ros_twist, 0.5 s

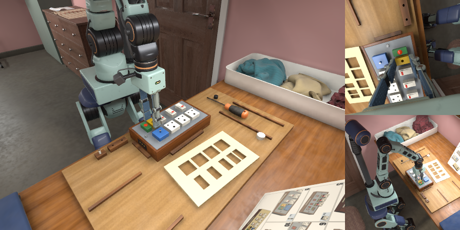R 349 4 877, 0 0 -100, -99 -13 0, 39. Base. Camera 802 -225 1278, -65 45 -61, 58 82 -1

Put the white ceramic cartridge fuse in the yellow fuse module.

twist: {linear: {x: 0.000, y: -0.002, z: 0.010}, angular: {x: 0.00, y: 0.00, z: 0.01}}
gripper: {position: 0.054}
cmd_vel: {linear: {x: 0.000, y: 0.000}, angular: {z: 0.000}}
